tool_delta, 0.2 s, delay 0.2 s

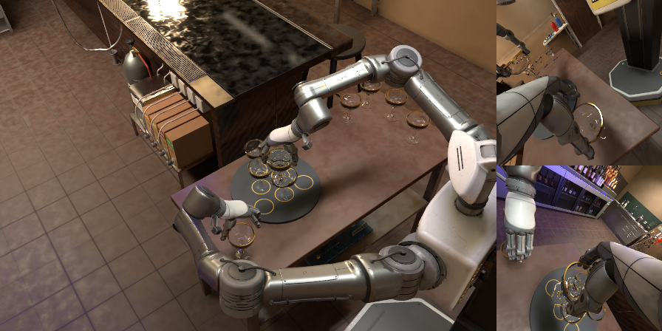R 46 1088 1034, 1 100 0, -95 1 32, 81, tips 11 4 134, 25 99 136, 7 103 135, -11 100 131. L -88 1219 856, 0 100 0, -87 0 -48, 104, tips 9 9 133, 25 -111 135, 7 -111 136, -11 -111 131. Base. Camera 1368, -4 73 68, 100 5 0

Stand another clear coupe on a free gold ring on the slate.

R533558572498501496485t499515500i500493500m500495500r500496500 L500500500500500500499t500501500i500500500m500500500r500501500 B500500500
